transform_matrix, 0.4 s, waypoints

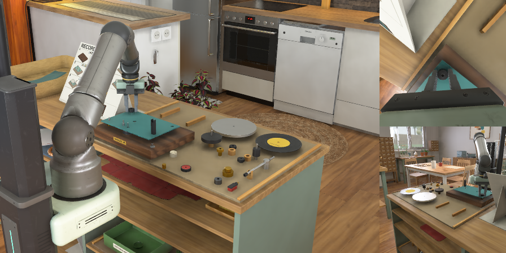R 575 350 87, 0 0 -100, 70 -71 0, 26. Base. Camera -681 -1052 784, 70 60 -38, 66 -75 1
matrix: 0.715 0.699 0.000 0.575 0.699 -0.715 0.004 0.350 0.003 -0.002 -1.000 0.087; gripper: 0.026
base: 0.000 0.000 0.000

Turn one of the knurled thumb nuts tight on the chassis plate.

matrix: 0.989 -0.149 -0.003 0.574 -0.149 -0.989 0.000 0.350 -0.003 0.001 -1.000 0.088; gripper: 0.017
